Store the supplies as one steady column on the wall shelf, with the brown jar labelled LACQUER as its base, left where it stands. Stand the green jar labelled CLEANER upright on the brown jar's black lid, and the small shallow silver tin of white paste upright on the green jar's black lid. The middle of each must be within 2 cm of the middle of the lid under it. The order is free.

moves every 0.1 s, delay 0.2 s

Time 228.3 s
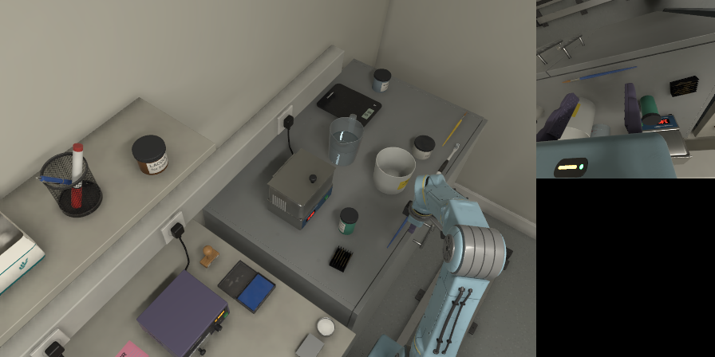C553 R610799430500600500437500422072e604704362

hold
R495502495499503499500
R486506488499507498500
R475509480498511498500
R468511474496515497500
R464512470495517496500
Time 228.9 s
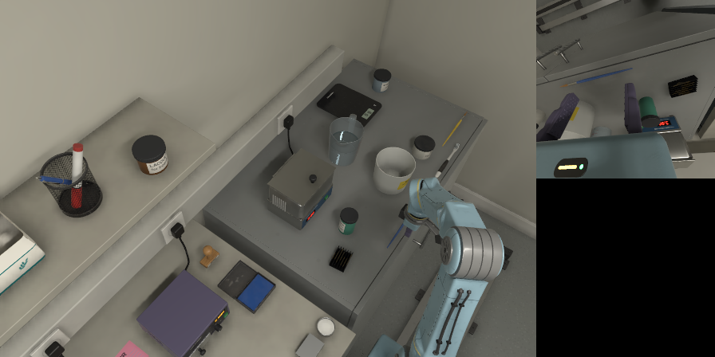C553 R606801426502600499432501427072e602704361

R461512468495518496500
R462510468495518497500
R461508468495518497500
R461506468494518498500
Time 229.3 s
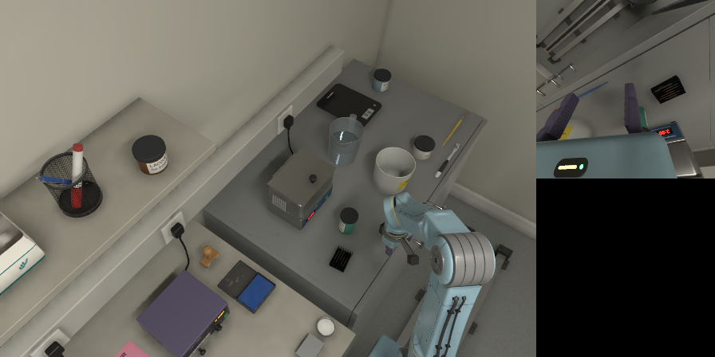C553 R590806413506599491415500447072e596702357

R461506469494518498500
R461505469494518498500
R460504468494518499500
R460504468494519500500
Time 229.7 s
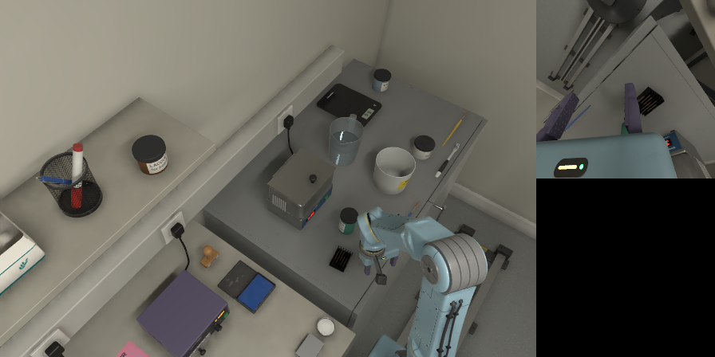C553 R574809399506598482404501471072e591701354

R460505468494518500500
R460507469494518500500
R459509469493518501500
R461514470494518501500e489505513
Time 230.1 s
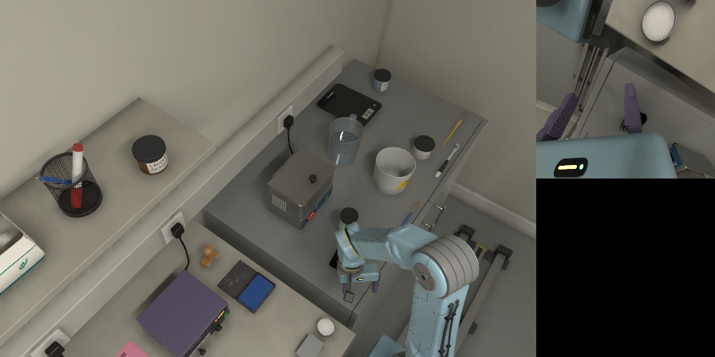C553 R558810386502596474400500495072e586701353

R462520472495517502500
R471523478495513502500
R484523488497507501500
R493517495499503501500
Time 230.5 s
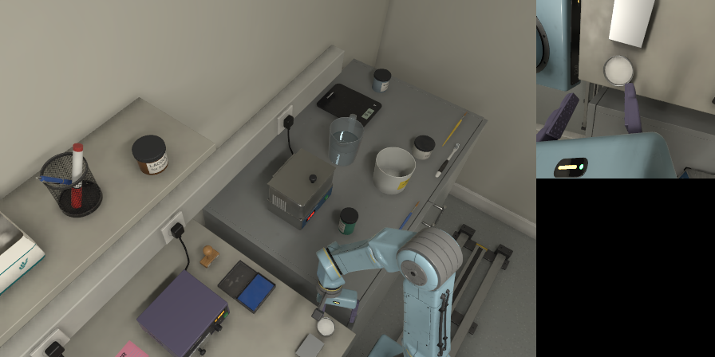C553 R540818371492593465403500524072e581703358

hold
hold
R500500501
hold
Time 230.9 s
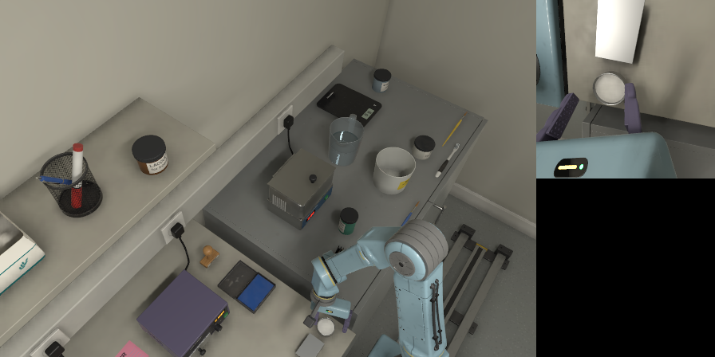C553 R537824369489593464404500529072e576706364

hold
R500500500
R500501501
R500503502500501500500
R499505502
R499505502
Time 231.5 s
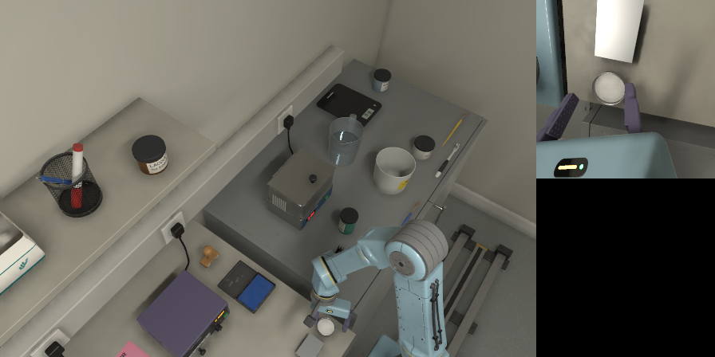C553 R537824369489593464404500528072e576706365

R499504502
R500504503
R500505502
R500505502
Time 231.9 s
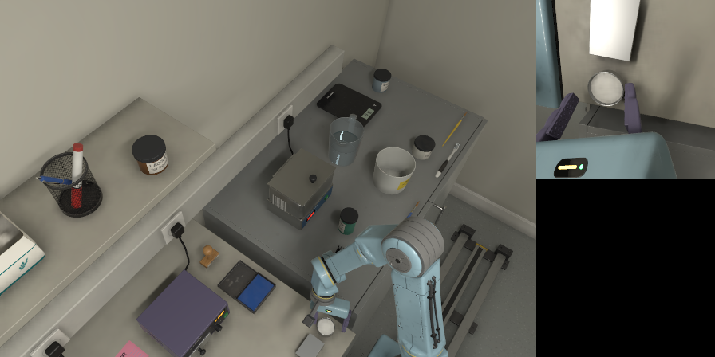C553 R537826370489593464404500529072e575708367

R500505501
R499505501
R500505500
R500505500
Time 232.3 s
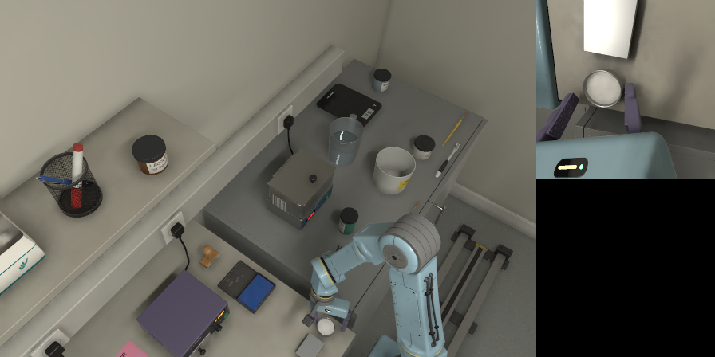C553 R537828371489593464404500529072e574709370

R501505500
R502505499
R500500500
R499501500
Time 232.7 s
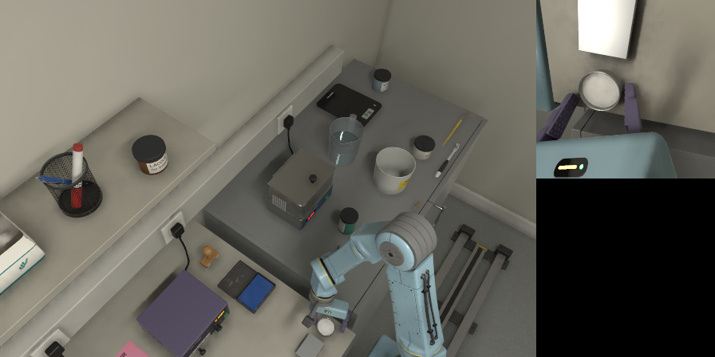C553 R537830371489593464404500529072e573710372

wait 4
R499500499
R499499497
R500499495
R501499496
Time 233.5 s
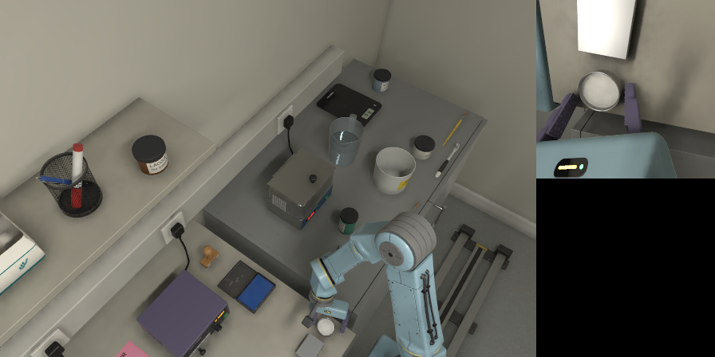C553 R536830371489593464404500529072e573710371

hold
R500499499
R500500499500500500476
hold
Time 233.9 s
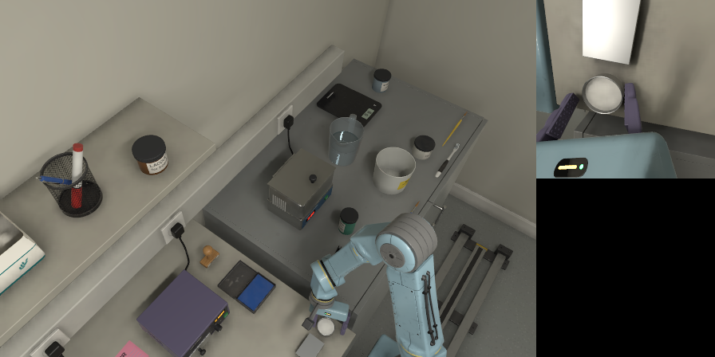C553 R537830370489593464404500529072e573710370

R500500500
hold
hold
hold
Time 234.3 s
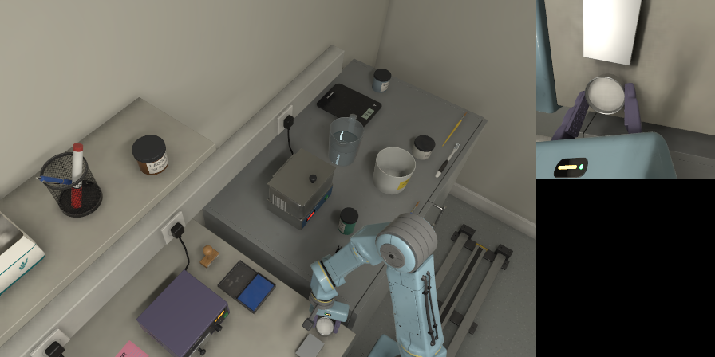C553 R537830370489593464404500529051e573709370

R501489503500501500495
R503477507500503500500
R508469517500507500500
R512467527500511500500
R516469536500514500500
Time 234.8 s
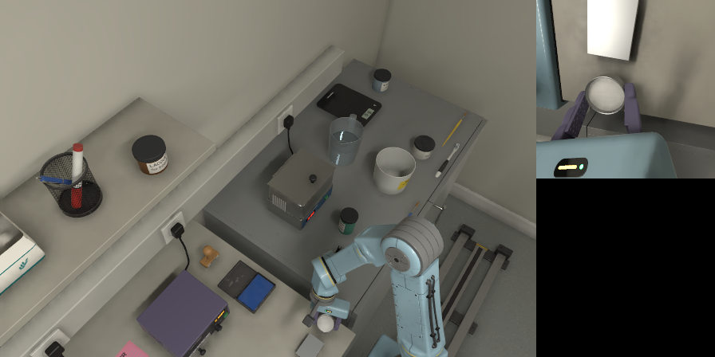C553 R537825371488593465405500531051e576707366

R518474541500516500500
R519480543499518500500
R520483544500518500500
R520487544500518500500
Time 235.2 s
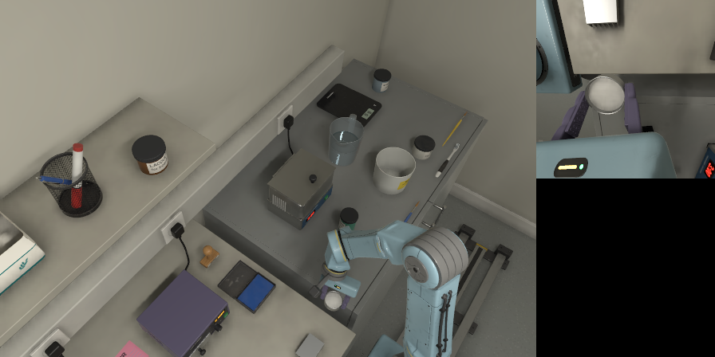C553 R543813383482593467412500547051e584703359

R520489544500518500500
R520491544500518500500
R520492543500518500500
R520494544500518500500
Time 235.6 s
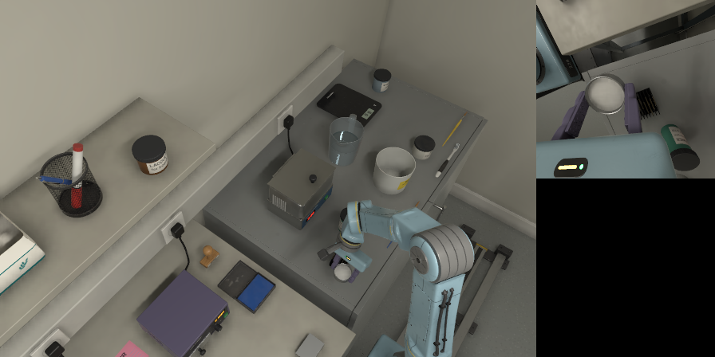C553 R552805405473593473430500572051e588704362

R520495545500518500500
R520497545500518500500e508509521
R520498544501517500500e508510521
R521498545501518500500e507511521
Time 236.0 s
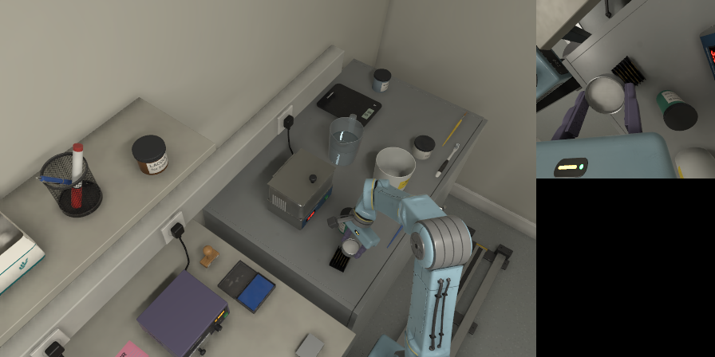C553 R560802422467592480449500586051e590707370

R520499543500518500500
R520500543500518500500
R519502540500516499500
R514505530501512499500
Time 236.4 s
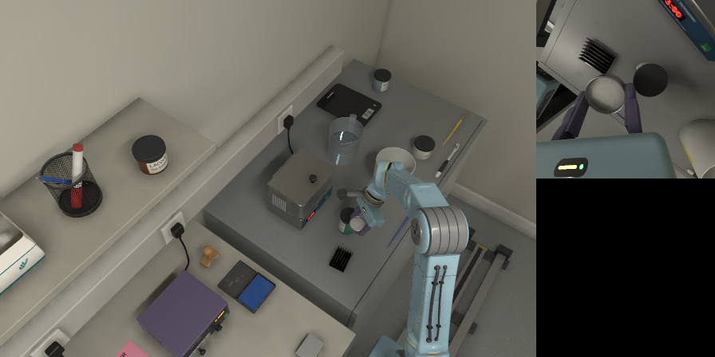C553 R569801444463592491478500597051e593712380

R508507519501508500500
R504504508
R502502502
hold
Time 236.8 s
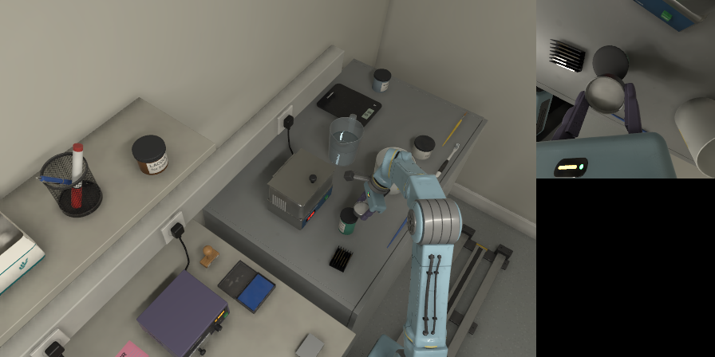C553 R575803458462593499497500600051e594717387

hold
hold
R489501499
R480504499
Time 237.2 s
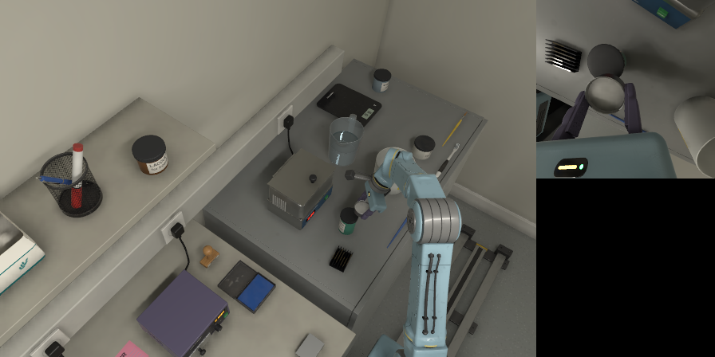C553 R576803458462593499497500600051e594717388

R477507499
R482508499
R490505500
hold
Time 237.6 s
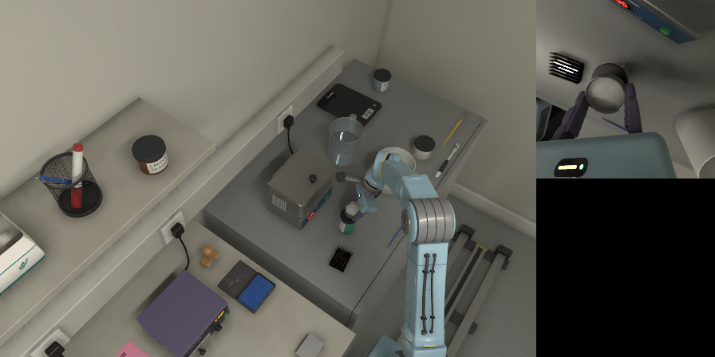C553 R569805458462593499497500600051e591717388

hold
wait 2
R500501499
R501502499
R501503500
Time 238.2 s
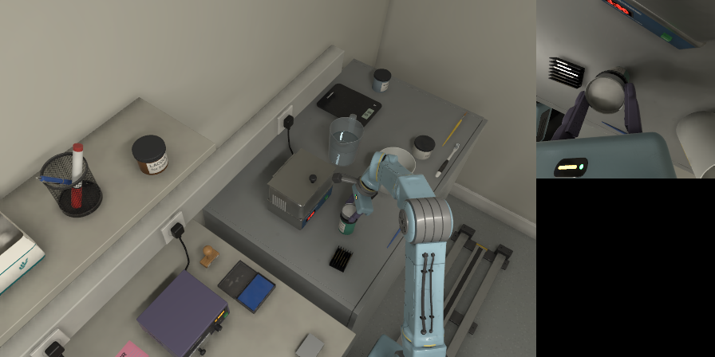C553 R567806458462593499497500600051e590718389

R500504500
R500504500
R500503500
R500503500
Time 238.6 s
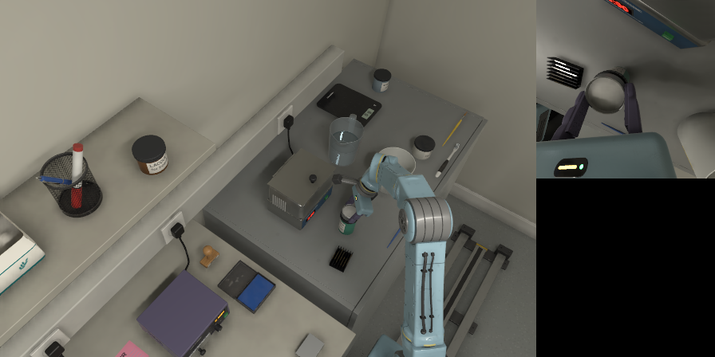C553 R567808458462593499497500600051e590718389

R500504500
R500500500
hold
hold
hold
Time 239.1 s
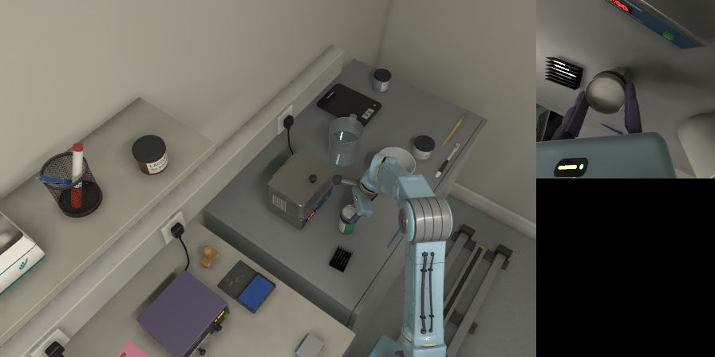C553 R567809458462593499497500600051e590719390

hold
hold
R500500500500500500521
hold
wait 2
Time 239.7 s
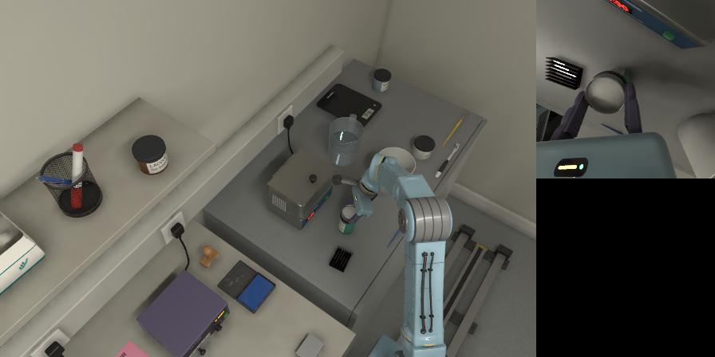C553 R567809458462593499497500600057e590719390

R500500500500500501500
R501500503500500506500
R502501505499500512500
R504502505499500516500
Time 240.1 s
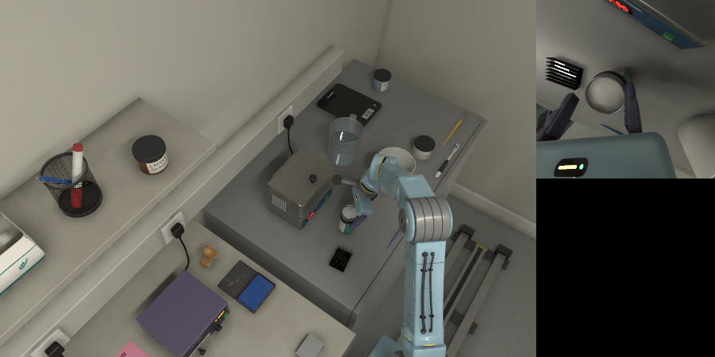C553 R567809458461592499497500600072e590719390

R504503504500500518500
R505504502500500519500
R505505502500500520500
R505505501500501520500
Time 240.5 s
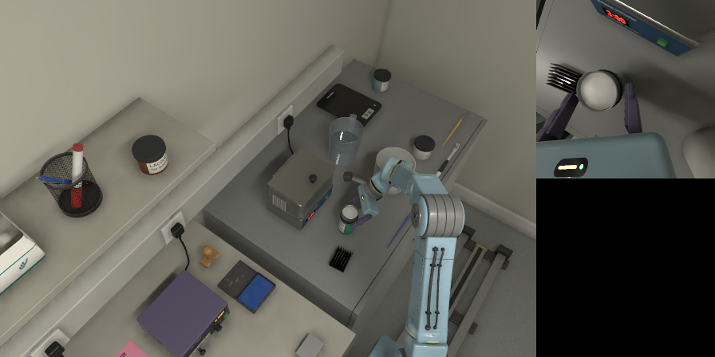C553 R568810460440580498497500600072e599722394

R505505500499500519500
R504506500499500519500
R504507501500500519500
R503507500500500518500
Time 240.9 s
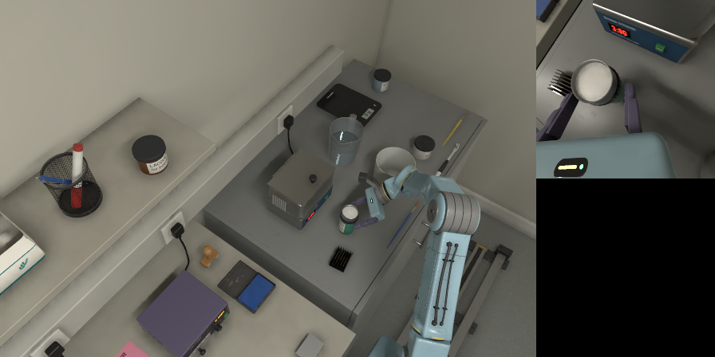C553 R570812460419559497497501600072e611728399

R503506500500500518500
R502506500500500516500
R501505500500500513500
R500502500500500508500
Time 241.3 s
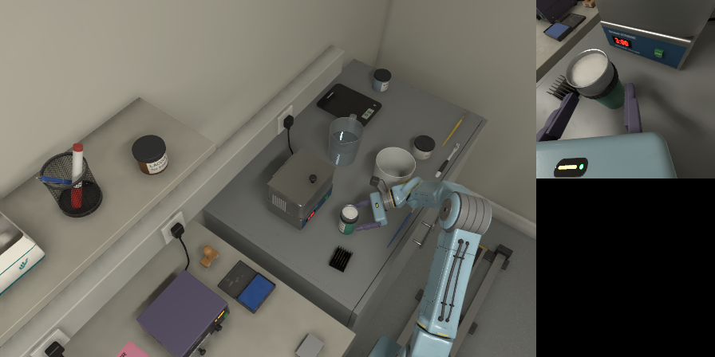C553 R572814460408538497497500600072e622738405

R500501500
hold
hold
hold
R490503498
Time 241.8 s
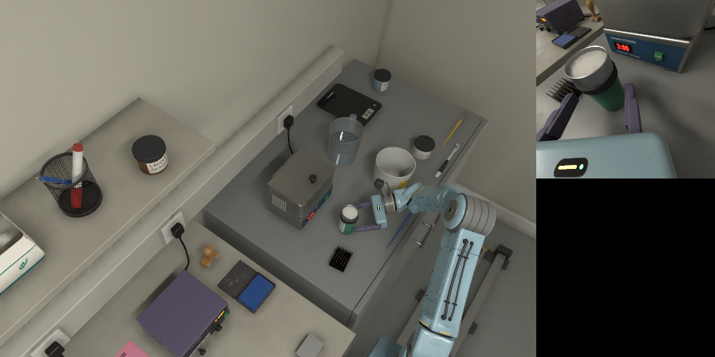C553 R572816460403526497497500600072e627743407

R480506497
R478506495
R485505495
R492502496
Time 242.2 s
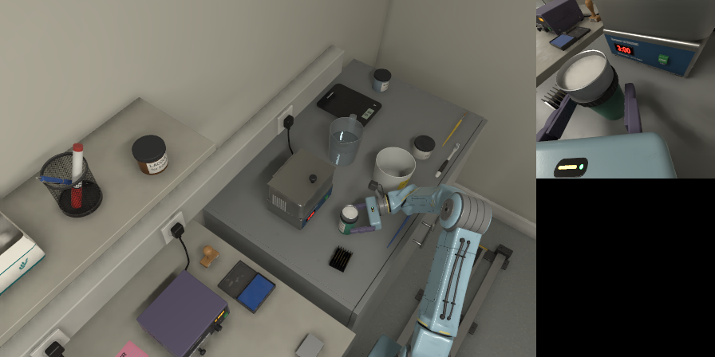C553 R566817459403526497497500600072e625743408

hold
hold
R500500500500500500475
hold
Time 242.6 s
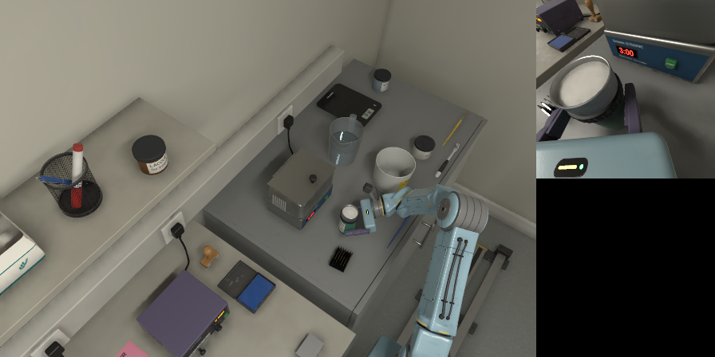C553 R563818458403526497497500600072e623743408

hold
hold
hold
hold
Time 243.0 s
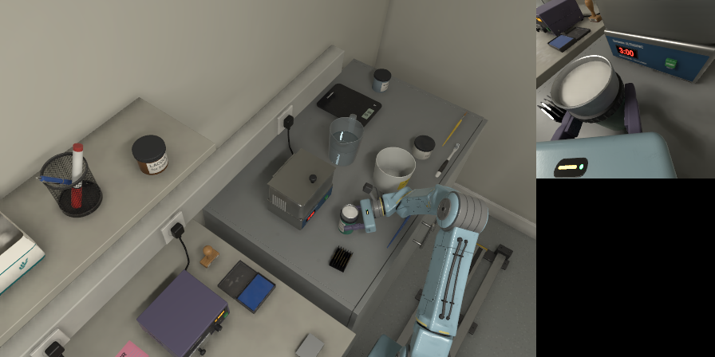C553 R563818458403526497497500600052e623743408

R501500500499500500493
hold
hold
R500500500500500500504
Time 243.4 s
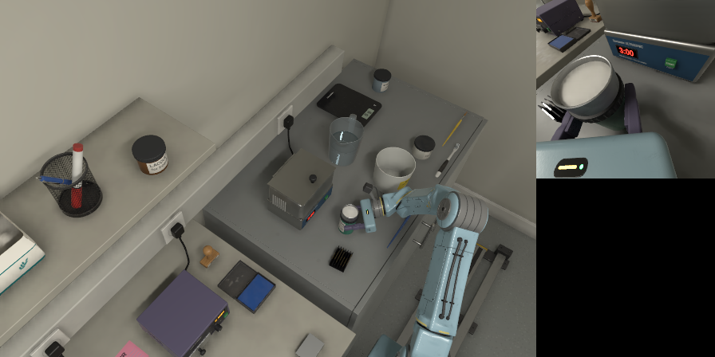C553 R563818458403526497497501600051e623743408

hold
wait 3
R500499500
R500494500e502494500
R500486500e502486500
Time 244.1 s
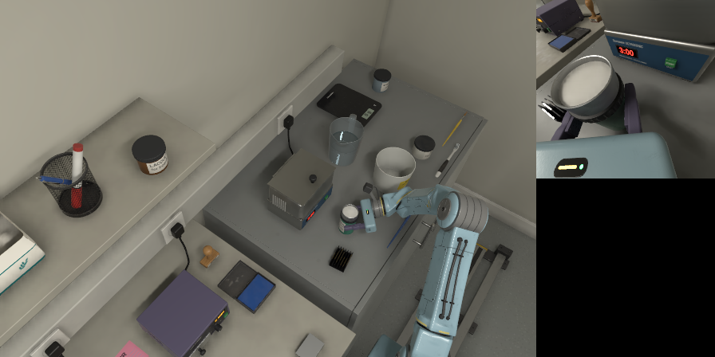C553 R563818458403526497497501600051e623743408

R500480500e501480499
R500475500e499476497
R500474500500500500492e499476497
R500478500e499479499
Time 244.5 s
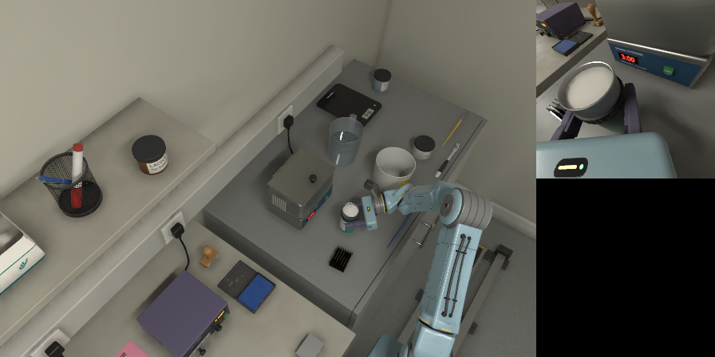C553 R563813458403526497497500600052e624738408

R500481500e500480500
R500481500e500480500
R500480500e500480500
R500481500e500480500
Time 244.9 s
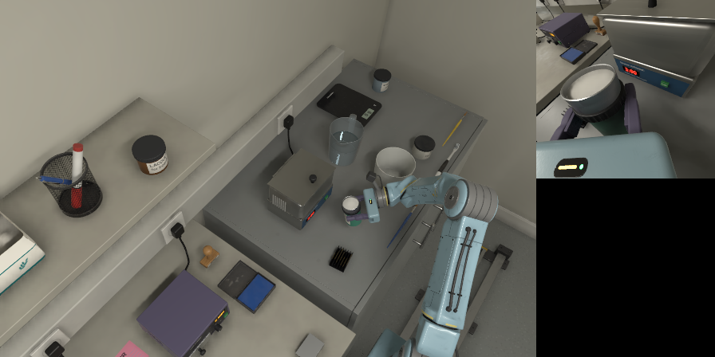C553 R563803458403526497497500600052e624728407

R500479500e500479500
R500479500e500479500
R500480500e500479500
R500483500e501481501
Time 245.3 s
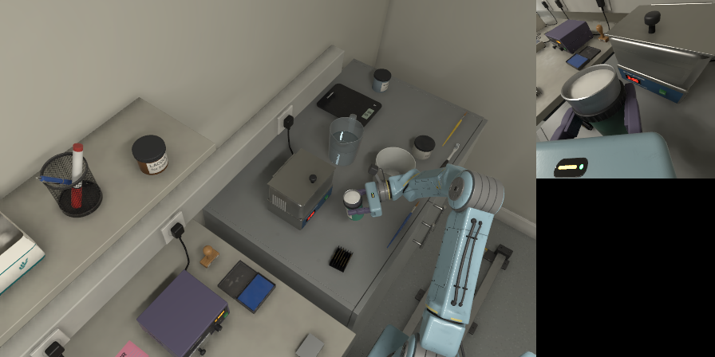C553 R563794458403526497497500600052e624719408

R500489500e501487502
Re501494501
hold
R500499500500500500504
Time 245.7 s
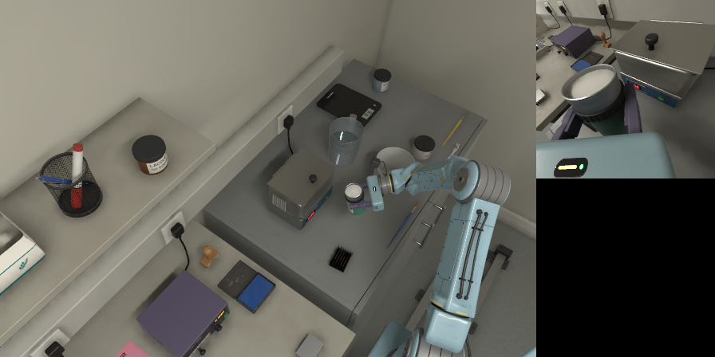C553 R563787458403526497497500600051e624712408

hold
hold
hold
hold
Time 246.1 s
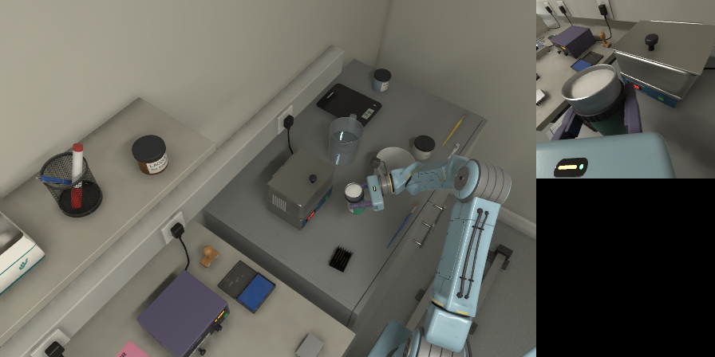C553 R563787458403526497497500600051e624712408

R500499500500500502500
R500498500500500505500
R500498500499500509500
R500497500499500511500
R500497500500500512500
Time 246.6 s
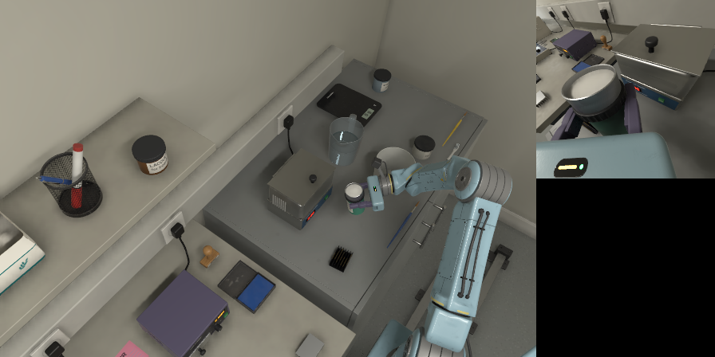C553 R563786458403523497497500600051e625713409

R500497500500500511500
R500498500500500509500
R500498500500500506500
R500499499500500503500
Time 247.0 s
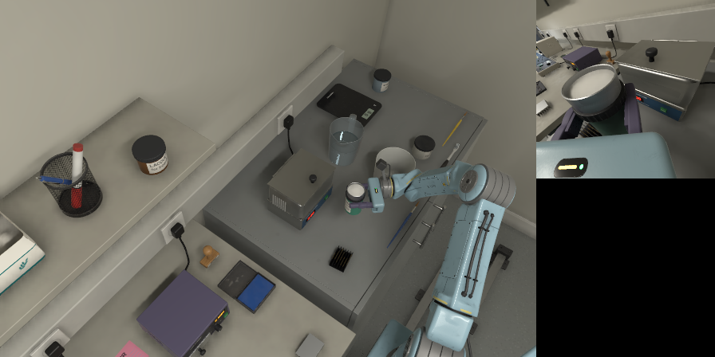C553 R563785458400504497497501600051e631720411

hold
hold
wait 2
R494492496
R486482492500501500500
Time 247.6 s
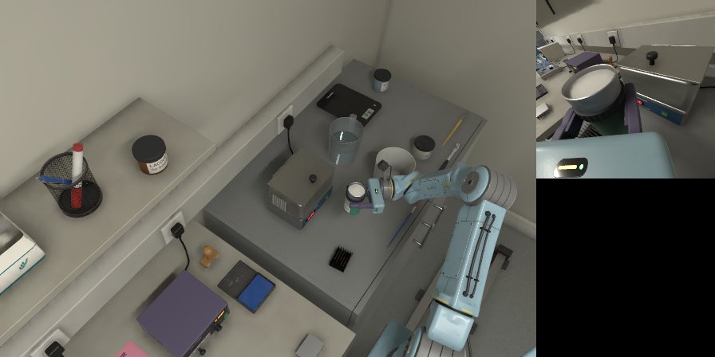C553 R563785458400500497497500600051e632722411

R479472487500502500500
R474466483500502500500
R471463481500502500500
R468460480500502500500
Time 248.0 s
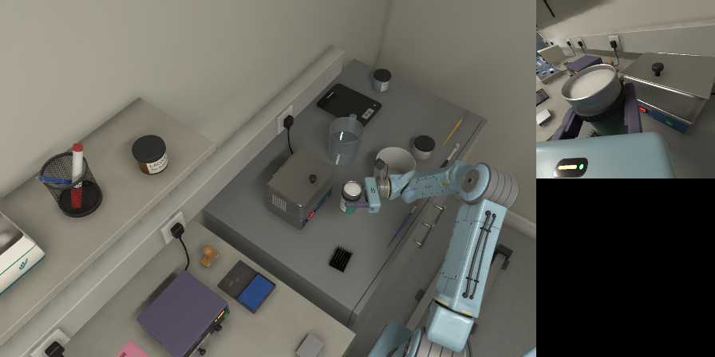C553 R558778455400500498498500600051e629715408

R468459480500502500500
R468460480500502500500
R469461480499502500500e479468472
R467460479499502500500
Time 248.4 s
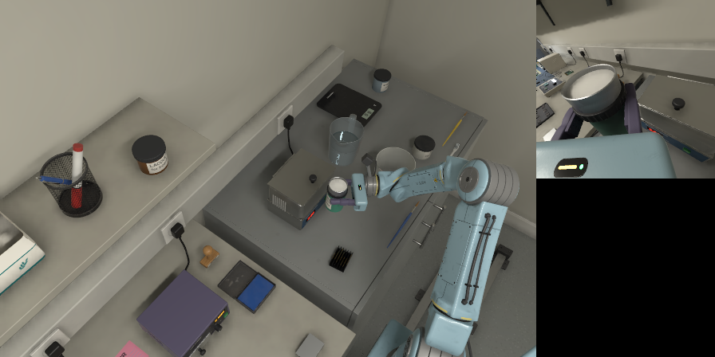C553 R544761446400500502502500600051e619699399

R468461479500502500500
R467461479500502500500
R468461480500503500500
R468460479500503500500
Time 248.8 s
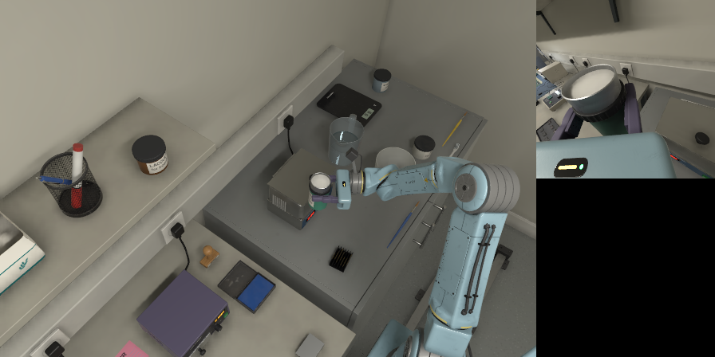C553 R532746438400501505505501600051e609685386

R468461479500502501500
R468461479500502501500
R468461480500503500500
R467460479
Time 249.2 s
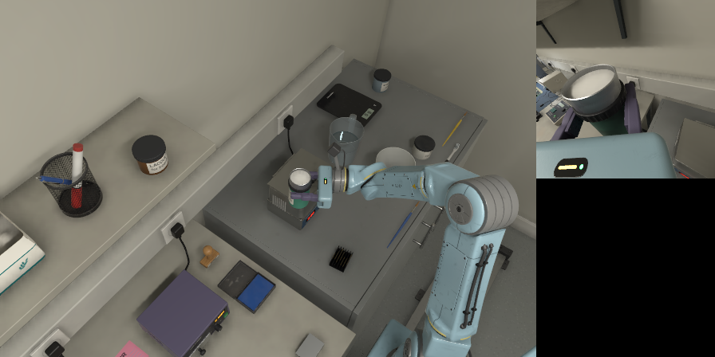C553 R518729428400501509509501600051e599675369

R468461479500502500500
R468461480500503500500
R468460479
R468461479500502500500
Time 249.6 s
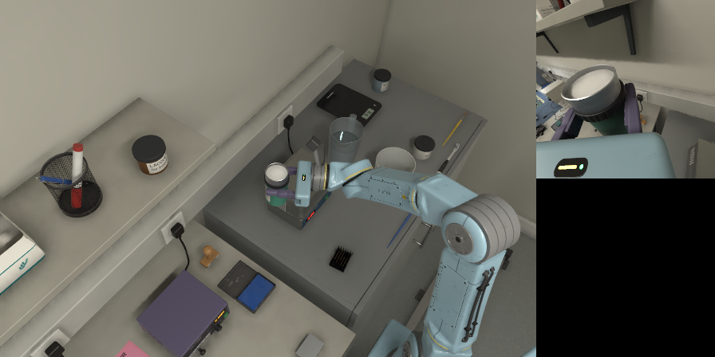C553 R504712419401501512512501599051e592669353

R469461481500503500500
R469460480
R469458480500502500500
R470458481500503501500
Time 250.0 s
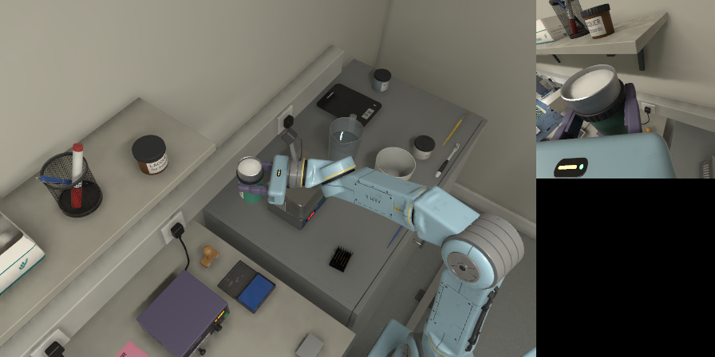C553 R490695410401501516516500599051e589667342

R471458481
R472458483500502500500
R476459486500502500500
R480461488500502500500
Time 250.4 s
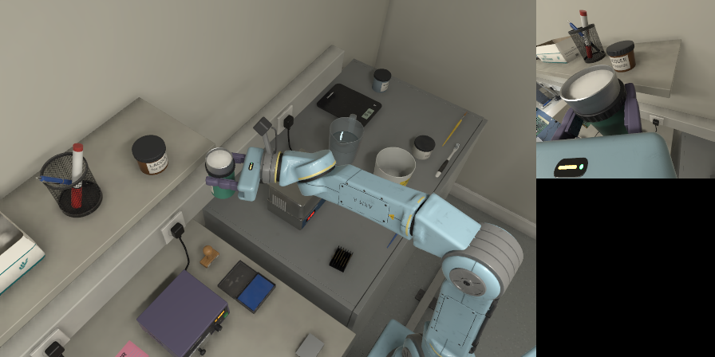C553 R475675400402500519519501598051e587667339

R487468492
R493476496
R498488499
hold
